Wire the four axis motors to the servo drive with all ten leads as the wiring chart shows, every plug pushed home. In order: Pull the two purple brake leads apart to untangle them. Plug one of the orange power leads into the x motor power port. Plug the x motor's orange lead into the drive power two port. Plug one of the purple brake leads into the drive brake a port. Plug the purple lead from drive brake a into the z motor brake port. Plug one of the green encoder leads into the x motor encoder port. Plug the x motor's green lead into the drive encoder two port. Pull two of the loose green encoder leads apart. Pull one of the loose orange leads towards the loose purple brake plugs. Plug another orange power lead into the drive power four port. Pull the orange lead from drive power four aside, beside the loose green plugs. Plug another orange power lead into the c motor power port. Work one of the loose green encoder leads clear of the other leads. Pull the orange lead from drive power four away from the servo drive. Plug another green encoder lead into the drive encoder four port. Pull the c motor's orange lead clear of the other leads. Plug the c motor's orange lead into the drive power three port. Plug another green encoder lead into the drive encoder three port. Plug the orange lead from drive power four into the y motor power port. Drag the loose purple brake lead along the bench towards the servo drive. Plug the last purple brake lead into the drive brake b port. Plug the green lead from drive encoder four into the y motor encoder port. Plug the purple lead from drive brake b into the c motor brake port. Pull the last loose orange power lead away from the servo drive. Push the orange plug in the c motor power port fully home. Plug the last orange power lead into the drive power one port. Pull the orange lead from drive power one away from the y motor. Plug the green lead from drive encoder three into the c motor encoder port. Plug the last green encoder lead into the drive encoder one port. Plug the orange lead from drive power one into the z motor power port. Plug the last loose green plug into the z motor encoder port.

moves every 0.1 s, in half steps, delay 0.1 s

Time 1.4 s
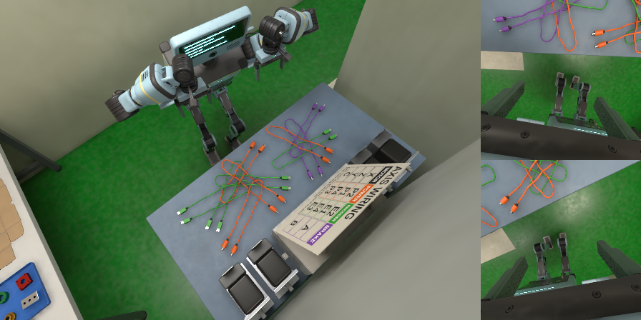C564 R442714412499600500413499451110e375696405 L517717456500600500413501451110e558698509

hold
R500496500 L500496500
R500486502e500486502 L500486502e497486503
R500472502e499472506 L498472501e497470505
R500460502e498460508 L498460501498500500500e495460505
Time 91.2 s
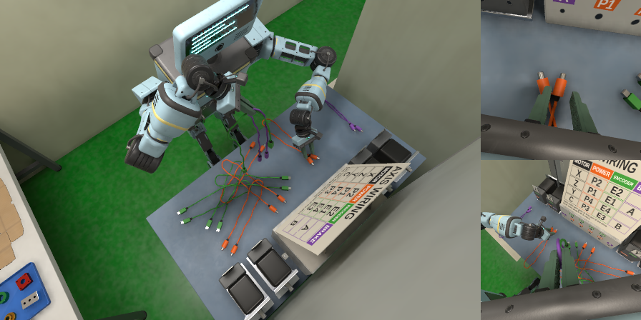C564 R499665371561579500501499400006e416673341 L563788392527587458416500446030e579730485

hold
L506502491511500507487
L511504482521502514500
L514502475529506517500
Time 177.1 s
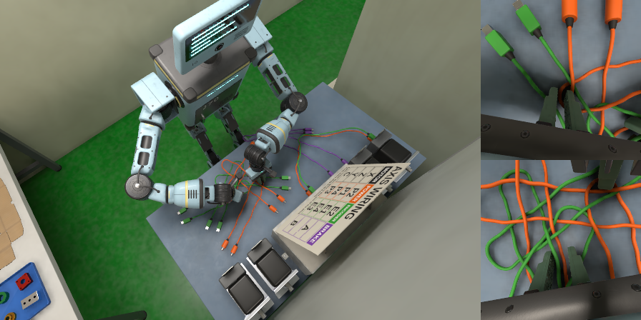C564 R474798353515593534590501457023e391727334 L505797364512598482420499440012e544746436

L501510502
R500500500500500500477 L500510502502498500487
hold
hold
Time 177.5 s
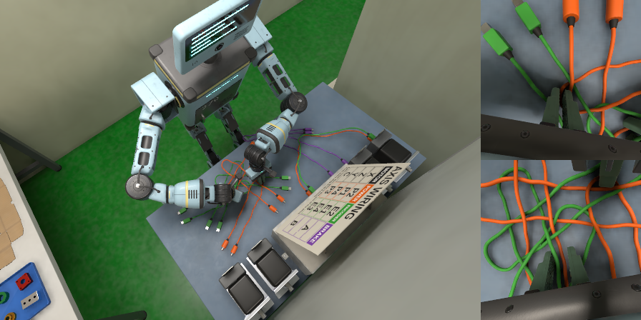C564 R474798353515593534590501457008e391728334 L505798364512598482420499440004e544746436

L502504500
hold
hold
hold
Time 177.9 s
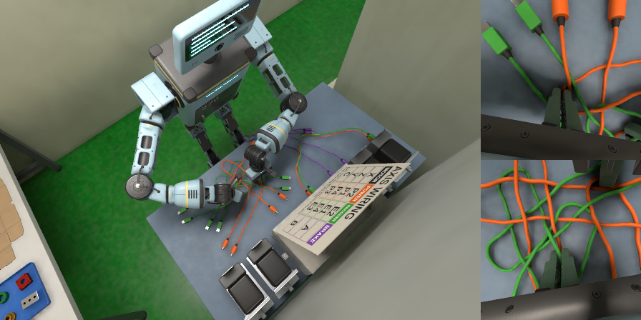C564 R474798353515593534590501457005e391728334 L505798364512598483420499440004e544746436

hold
hold
hold
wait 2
R500498498 L503496503
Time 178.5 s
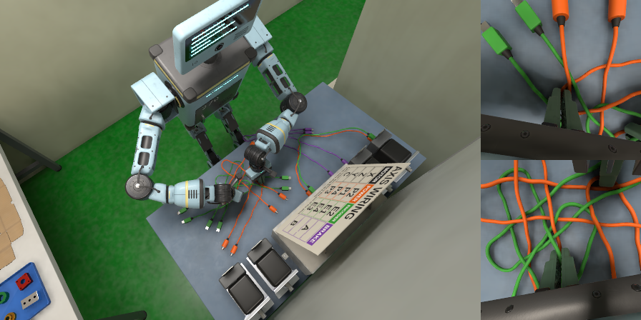C564 R474798353515593534590501457005e391728334 L505798364512598483420499440004e543746436

R500494498502500499500 L506486508
R500488498 L511472515
R500484500504500499500 L515462522
R500482500505500497500 L521458530
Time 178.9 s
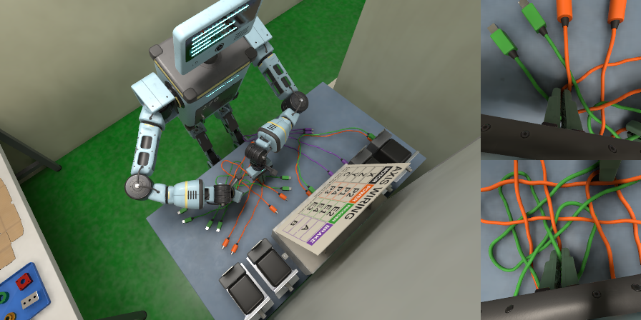C564 R475796353516592535590501457005e390727334 L507794366512598483420499440004e547745438

R498482500505500497500 L525458533
R499480498507500498500 L527458533
R499480498507500498500 L527458533
R500482500505500497500 L527460533500502498500
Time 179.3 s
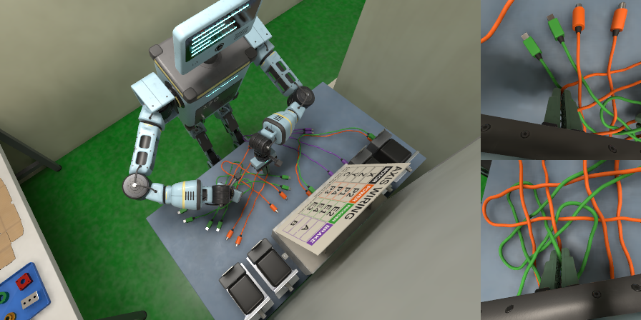C564 R474792352518590539590501457005e389726334 L512784373512598483420499440004e554742443

R500484500505500497500 L525460533e532478522
R500486500504500499500 L525458533500504500500e535468523
R500490500504500499500 L525458533500504500500e539456524
L527460533500504498500e537460526
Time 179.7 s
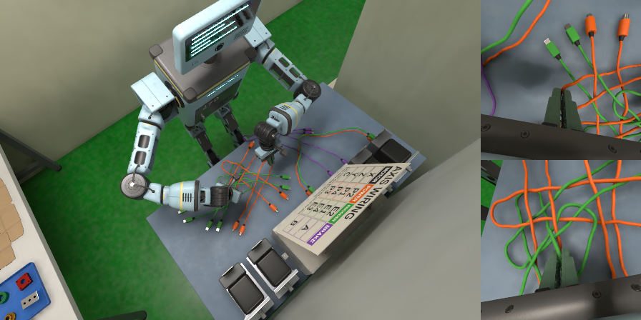C564 R474789352519589542590501457005e388725334 L518775381513598482419500442004e562735448

L527460533499502498500e532468529
L525460533498502500500e534458531
L525458533498504500500e534454531
L527458533e527466531
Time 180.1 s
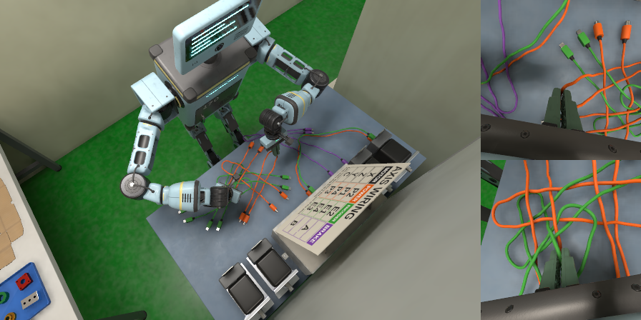C564 R474789352519588543590501457005e388726334 L523766388513597480418500443004e569727455

L527460533500502500500e525472533
L527458533499504498500e524456535
L524460535e524454537
L525460533500502500500e520464538
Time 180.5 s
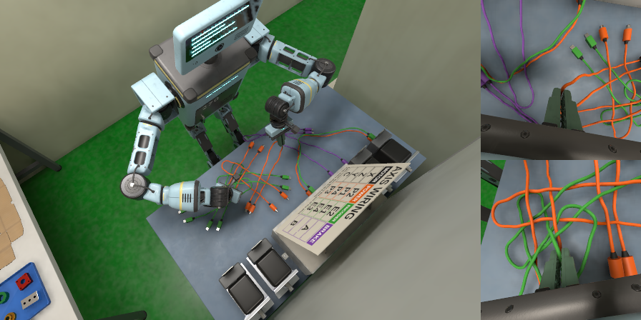C564 R474789352519588543590501457005e388725334 L529757395514597479416500446004e575718463

L521466530500502500500
L517472523
L511482515500502500500
hold
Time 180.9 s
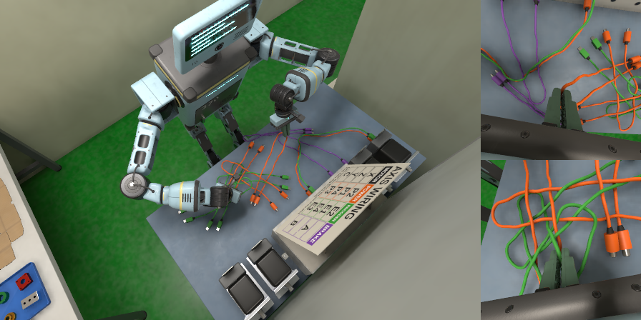C564 R474789353519588543590501457005e388725335 L533751401514597478416500446004e577715468

L502498500
hold
hold
L503494505
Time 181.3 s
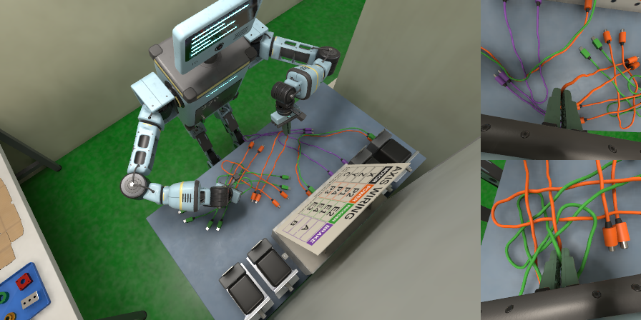C564 R474789353519588543590501457005e388725335 L534750401513597478415500447004e577715469

L508486510499500498500
L513474515497502497500
L516466520
L519460523496502499500
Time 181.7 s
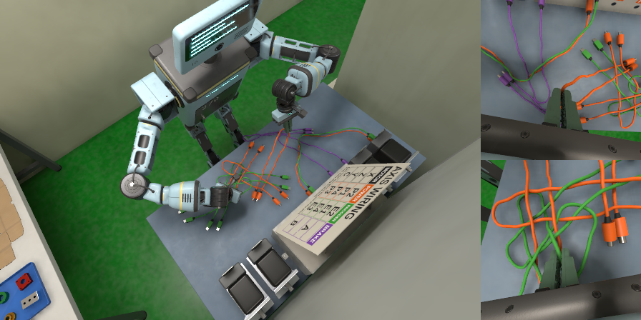C564 R474789352519588543590501457005e388725335 L535747403515596477415500447004e578713471

L521458524497500497500e512466536
L520458526497500497500e509452539
L520458526497502497500e507462539
L520458526497502497500
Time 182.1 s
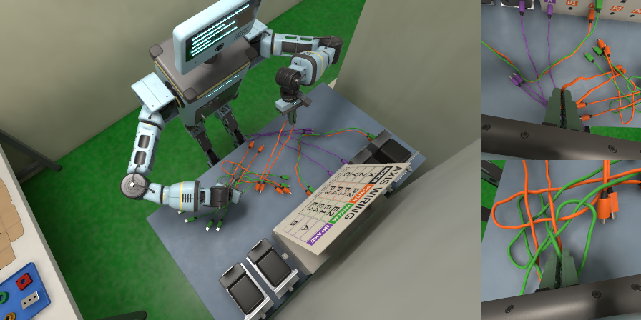C564 R474789352519588543590501457005e388726334 L540737409516595473414500448004e581704481

L520458526497502497500
L520456526
L520458526497500497500
L521460524497502497500
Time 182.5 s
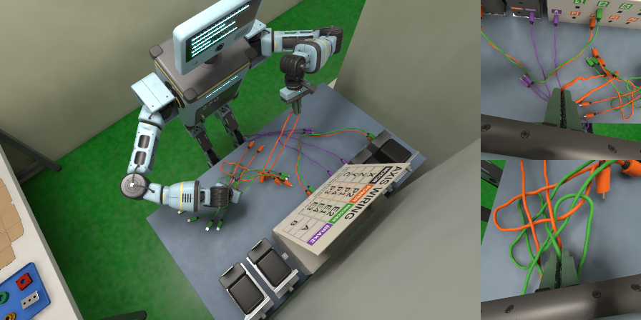C564 R474789353519588543590501457005e388726334 L545728415517594471414500449004e582701488

L519462523497502497500
L514472518
L508482510
L503490503
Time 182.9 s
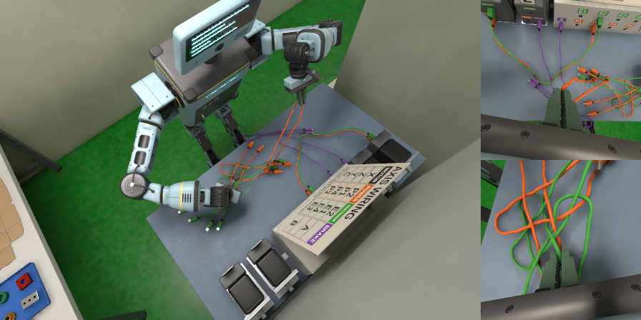C564 R474789353519588543590501457005e388726334 L548721419519593468413500450004e582699492

hold
L500500500498500500500
hold
hold
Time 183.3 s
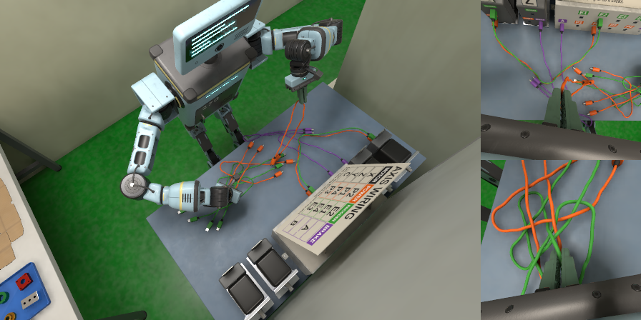C564 R474789352519588543590501457005e388726334 L549720419519593468413500450004e582699493

hold
hold
hold
L497490495500494500500e497478497
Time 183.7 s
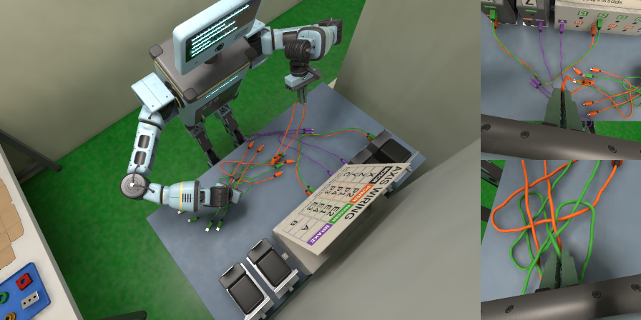C564 R474789352519588543590501457005e388726334 L548720419519593468413500450004e582699493

L492476490500486500500e493458488
Re500500500 L484456480500478500500e484434471
L480442472500468500500e475416461
L483436475500462500500e467408467
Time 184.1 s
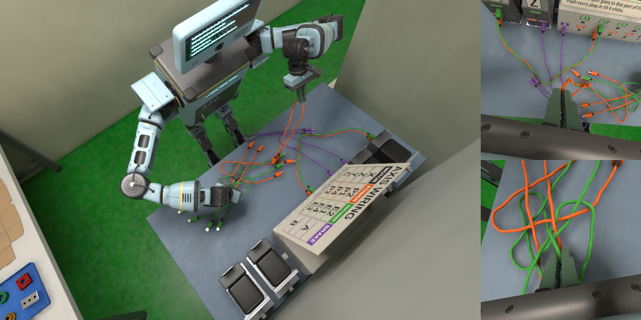C564 R474789353519588543590501457005e388725335 L547715417522593470419500442004e580691490

L493440486500460500500e467420482
L519458507498458500500e479450503
L545476527498458500500e490472531
L562486542500458500500e496482549
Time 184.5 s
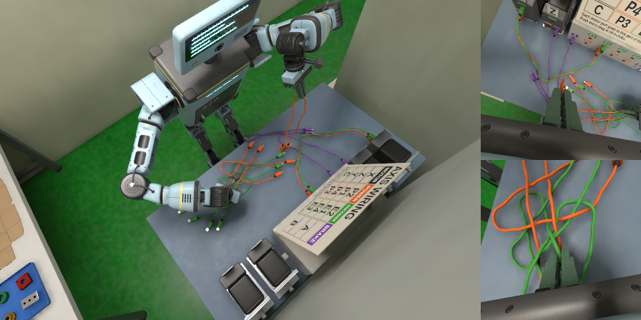C564 R474789352519588543590501457005e388726334 L548703415531593479443500418004e573673488

L570490550500458500500e502496552
L571492553500458500500e505508547
L571494553500456500500e506512543
L572498551500456498500e505514536
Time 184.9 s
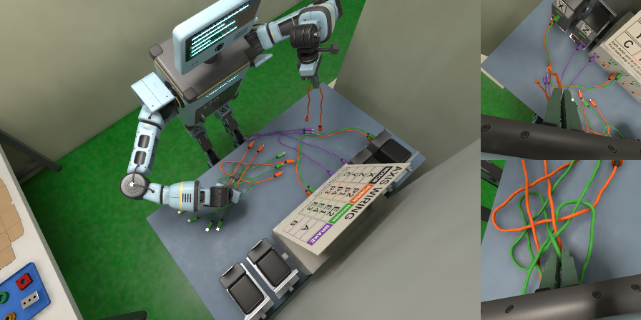C564 R474789352519588543590501457005e388726335 L563701426536593490473500404003e574674499

L571500548500458498500e504514534
L572510540502458500500e506518526
L574520533500458500500e506518518
L574530524500458498500
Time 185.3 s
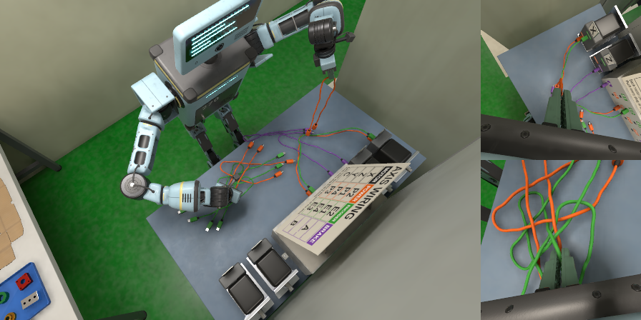C564 R474789353519588543590501457005e388725334 L579702435537593502505500400003e576678505

L573536522500458498500
L567536521500458500500e505514505
L554536522500458502500e501504504
L521534524501456506500e499500504
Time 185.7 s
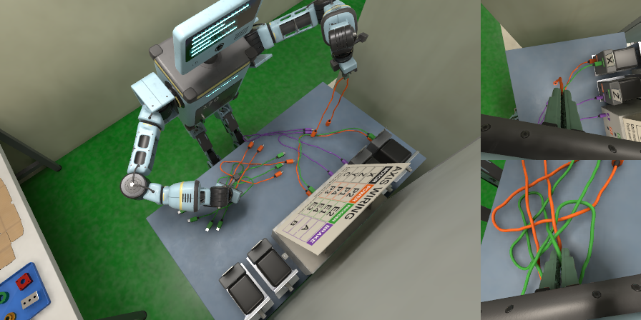C564 R474789352519588543590501457005e388725335 L593709440535593513533500406003e577681506

L484536525501456511500e501504504
L448536526501454515500e501508511
L427536527500454518500e500506516
L423540526498462518500
